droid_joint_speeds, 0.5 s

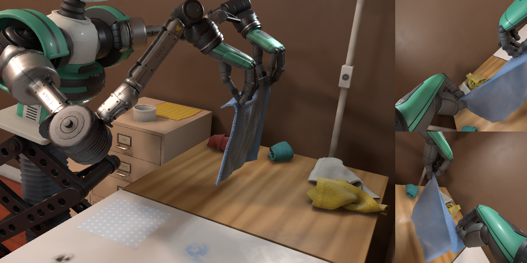R joints 71 31 -32 112 46 -97 27, 567 -108 440, 13 4 -99, 93 34 14, 0, tips 15 49 121, 21 55 125, 4 54 124, -13 51 122, -28 52 110. L joints 112 42 -81 98 74 -67 36, 614 77 452, 12 -5 -99, -91 40 -13, 0, tips 15 -39 125, 21 -52 126, 4 -51 126, -12 -47 121, -27 -49 109. Torso joints 166. Base. Camera 694 -1023 670, -22 92 -33, 97 25 7

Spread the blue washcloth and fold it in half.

[0.04, -0.06, -0.04, -0.44, -0.05, 0.28, -0.26, 1.00, 0.000, 0.000, 0.000, 0.000, 0.000, 0.000, 0.000, 0.000, 0.000, 0.000, 0.000, 0.000, 0.000, 0.000, 0.000, -0.05, -0.33, -0.09, -0.57, 0.01, 0.20, -0.23, 1.00, 0.000, 0.000, 0.000, 0.000, 0.000, 0.000, 0.000, 0.000, 0.000, 0.000, 0.000, 0.000, 0.000, 0.000, 0.000, 0.000, 0.000, 0.000, 0.000]
